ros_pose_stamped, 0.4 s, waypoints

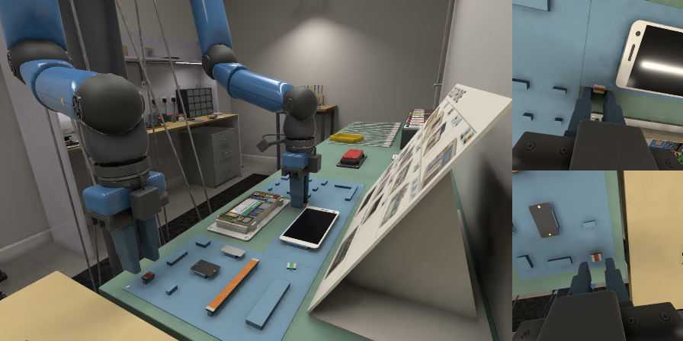R 330 -275 40, 0 0 -100, 0 -100 0, 23. L 443 80 10, 0 0 -100, 0 -100 0, 20. Base. Camera 666 -489 282, -49 82 -30, 86 50 -4
right_pose: {position: {x: 0.3303, y: -0.2748, z: 0.0403}, orientation: {x: 1.000, y: -0.001, z: 0.000, w: 0.000}}
right_gripper: {position: 0.0230}
left_pose: {position: {x: 0.4426, y: 0.0799, z: 0.0102}, orientation: {x: 1.000, y: -0.001, z: 0.001, w: 0.000}}
left_gripper: {position: 0.0200}
base: {forward: 0.0000, left: 0.0000, turn_left: 0.000}

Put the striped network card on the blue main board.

right_pose: {position: {x: 0.3303, y: -0.2747, z: 0.0402}, orientation: {x: 1.000, y: -0.001, z: 0.000, w: 0.000}}
left_pose: {position: {x: 0.4427, y: 0.0799, z: 0.0101}, orientation: {x: 1.000, y: -0.001, z: 0.001, w: 0.001}}
left_gripper: {position: 0.0120}
base: {forward: 0.0000, left: -0.0001, turn_left: 0.000}
